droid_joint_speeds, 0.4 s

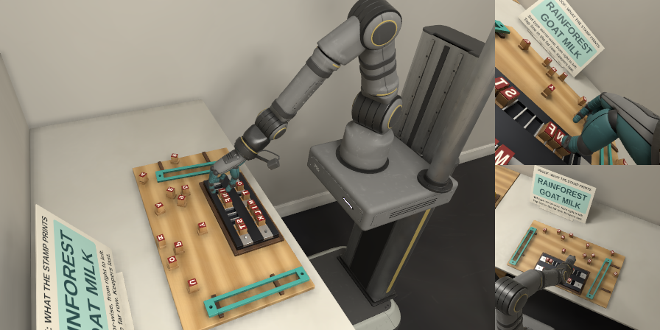R joints -22 17 -31 134 152 16 -149, 476 -36 74, 13 -3 -99, 99 -8 13, 15, tips 13 20 104, 13 59 105, 5 36 61. Torso joints 581. Base. Camera 732 646 754, -34 -70 -63, -92 40 5

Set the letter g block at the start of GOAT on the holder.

[0.11, 0.59, 0.05, -0.99, -0.05, -0.99, 1.02, 0.81, 0.000, 0.000, 0.000, 0.000, 0.000, 0.000, 0.000, 0.000, 0.003, 0.000, 0.000, 0.000, 0.000]
